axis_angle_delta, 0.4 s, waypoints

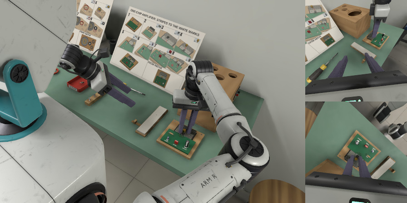R 555 -109 839, 0 0 -100, -58 82 0, 20. L 491 111 909, 57 -44 -70, -61 -79 0, 70. Base. Camera -27 -328 1469, 64 41 -65, 60 -79 9

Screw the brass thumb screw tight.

right position: 0.0 0.0 0.0; rotation: -0.17 -0.02 -0.99 0.1; gripper: 0.0
left position: 0.0 0.0 0.1
base: -0.1 0.0 0.0
